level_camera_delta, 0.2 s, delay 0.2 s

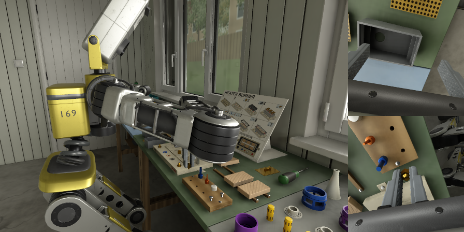R 50 329 652, 0 100 0, -98 0 -22, 13. L -171 336 1150, 0 100 0, -91 0 -41, 110. Base. Camera 398, 0 23 97, 100 1 0

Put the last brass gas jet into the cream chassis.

R485489571500412500495 B500500500
